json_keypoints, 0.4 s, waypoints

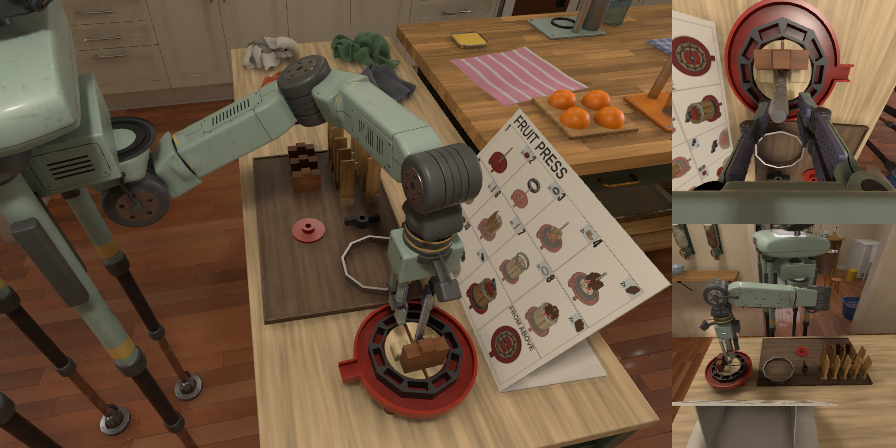R 570 -403 143, 0 0 -100, -98 18 0, 35. Base. Camera 300 -699 702, 30 64 -71, 91 -42 0
{"arm": {"points": [569.3, -403.0, 263.4, 596.7, -408.0, 143.5, 542.4, -398.0, 143.4]}, "base": [0.0, 0.0, 0.000]}

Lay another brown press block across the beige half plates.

{"arm": {"points": [573.8, -236.1, 250.5, 602.2, -241.5, 130.5, 545.2, -230.1, 130.5]}, "base": [-0.1, 0.1, 0.000]}
